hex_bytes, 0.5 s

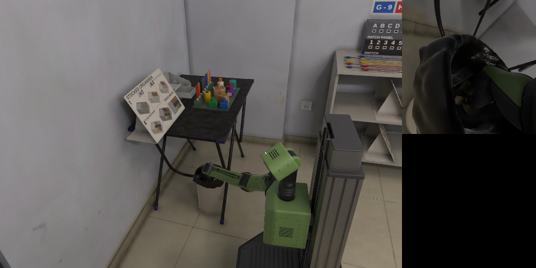R -12 1416 1632, 19 98 -1, -8 3 100, 0, tips 15 39 125, 23 48 125, 6 49 126, -10 43 56. Base. Camera 1628, -3 53 85, 100 6 0

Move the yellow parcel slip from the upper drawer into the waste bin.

80580681580A7FC804FFF800800800800800800800800800800800800800800800
